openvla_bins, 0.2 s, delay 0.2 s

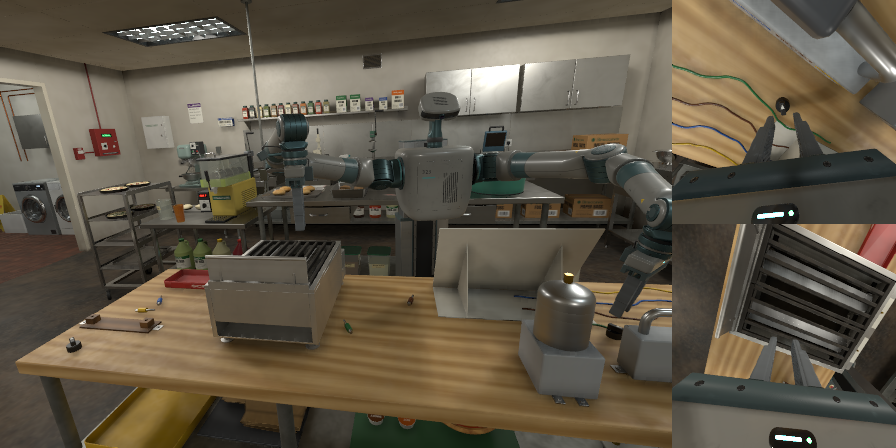R -100 1 917, 5 96 27, -4 -27 96, 28. L 718 213 827, -5 89 45, -86 19 -48, 35. Base. Camera 553, -6 -96 -27

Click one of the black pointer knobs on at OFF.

128 128 128 128 128 128 55 128 137 130 128 128 128 70 128 128 128
